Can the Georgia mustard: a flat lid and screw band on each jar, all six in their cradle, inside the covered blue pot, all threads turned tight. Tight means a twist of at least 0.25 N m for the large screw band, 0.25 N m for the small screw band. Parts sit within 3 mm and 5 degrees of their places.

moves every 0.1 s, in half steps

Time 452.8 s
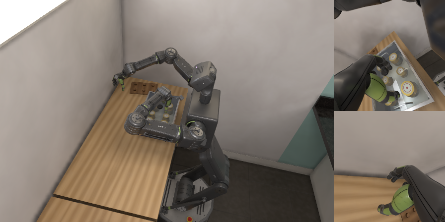C543 R439785613500600500426500567071t515504625i524590626m506590626r490540566l479539560e527723628 L526773554500600500481500402059t515490624i524416625m506417625r490460566l478460559e483725464

L509496484
hold
hold
L502498498
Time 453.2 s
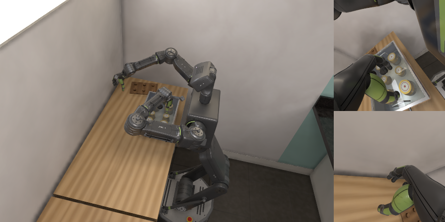C543 R439785613500600500426500567071t515504625i524590626m506590626r490540566l479539560e527723628 L527773552501600500481500402059t515490624i524416625m506417625r490460566l478460559e483724462

hold
hold
hold
hold
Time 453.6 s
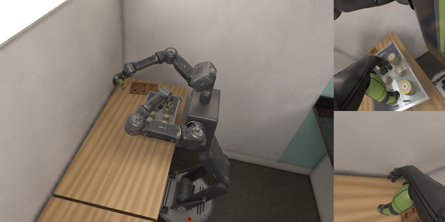C543 R439785613500600500426500567071t515504625i524590626m506590626r490540566l479539560e527723628 L527773552501600500481500402059t515490624i524416625m506417625r490460566l478460559e483724462

hold
hold
hold
hold
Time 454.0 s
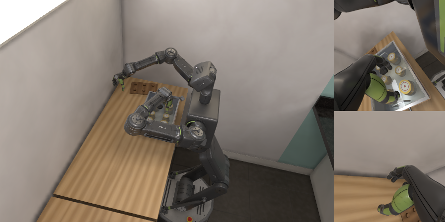C543 R439785613500600500426500567071t515504625i524590626m506590626r490540566l479539560e527723628 L527773552501600500481500402059t515490624i524416625m506417625r490460566l478460559e483724462

done
